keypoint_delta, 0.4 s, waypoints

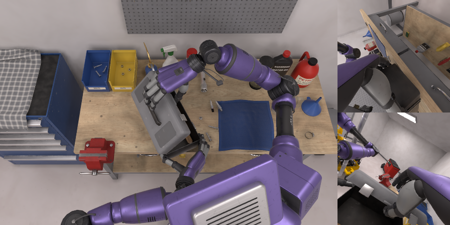R -33 1219 670, -28 95 -14, -87 -31 -39, 102, tips 27 23 219, 36 152 221, 7 152 219, -22 158 213, -48 160 190. L 47 1448 515, -45 33 83, -89 -20 -41, 168, tips 26 28 209, 35 -200 207, 7 -197 210, -22 -193 207, -49 -190 174. Camera 1509, -1 89 45, 100 1 0

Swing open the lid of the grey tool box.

R447486475546485522544537521t500503500i500499500m500499500r500500500l500500500 L499502501501503501503498499t504483505i500513505m499506502r500503501l501500500
